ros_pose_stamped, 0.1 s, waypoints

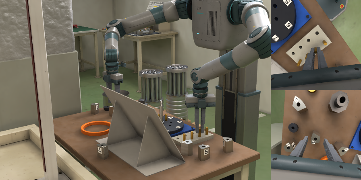R 559 -262 79, 0 0 -100, -9 100 0, 60. L 412 268 51, 0 0 -100, -85 52 0, 11. Base. Camera 1532 1497 725, -51 -81 -28, -84 54 -3
right_pose: {position: {x: 0.5591, y: -0.2622, z: 0.0794}, orientation: {x: 0.044, y: -0.999, z: -0.001, w: 0.001}}
right_gripper: {position: 0.0602}
left_pose: {position: {x: 0.4123, y: 0.2677, z: 0.0507}, orientation: {x: 0.489, y: -0.872, z: 0.000, w: 0.001}}
left_gripper: {position: 0.0111}
base: {forward: 0.0000, left: 0.0000, turn_left: 0.000}

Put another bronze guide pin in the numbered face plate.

right_pose: {position: {x: 0.5591, y: -0.2627, z: 0.0794}, orientation: {x: 0.043, y: -0.999, z: -0.001, w: 0.001}}
left_pose: {position: {x: 0.4234, y: 0.2481, z: 0.0954}, orientation: {x: 0.489, y: -0.872, z: -0.001, w: 0.000}}
left_gripper: {position: 0.0071}
base: {forward: 0.0002, left: 0.0001, turn_left: 0.000}
